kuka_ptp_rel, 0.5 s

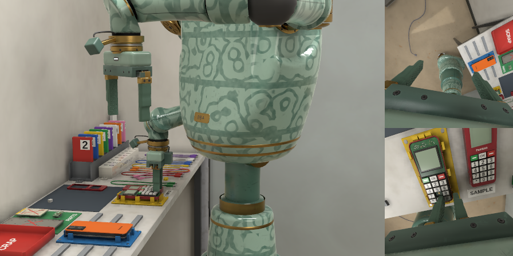R joints -47 -10 23 123 36 -88 49, 63 -325 43, 2 -2 -100, -74 -67 0, 21. L joints 90 34 -89 102 124 -109 103, 440 134 360, 0 0 -100, 0 -100 0, 110. Torso joints 499. Base. Camera 1001 1070 503, -60 -78 -16, -79 61 0

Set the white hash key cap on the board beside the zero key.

R: PTP_REL {A1 -0.64, A2 -0.22, A3 0.49, A4 2.24, A5 1.61, A6 -2.35, A7 0.65}
R: GRIP(21.5)
L: PTP_REL {A1 0.09, A2 0.10, A3 -0.04, A4 0.39, A5 0.00, A6 0.02, A7 0.27}
